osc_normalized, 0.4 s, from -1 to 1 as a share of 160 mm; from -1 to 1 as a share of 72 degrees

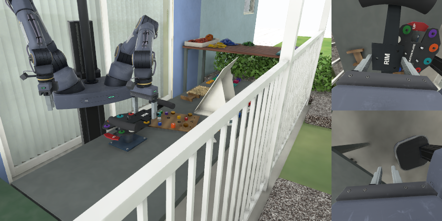R 322 -262 158, 0 0 -100, -96 28 0, 27. L 617 75 171, 0 0 -100, -89 -46 0, 85. Base. Camera 1524 -305 597, -81 43 -39, 47 88 0

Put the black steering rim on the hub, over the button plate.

[0.000, 0.000, 0.000, 0.000, 0.000, 0.000, 0.51, 0.069, -0.104, -0.112, 0.000, 0.000, 0.000, -0.37, 0.000, 0.000, 0.000]
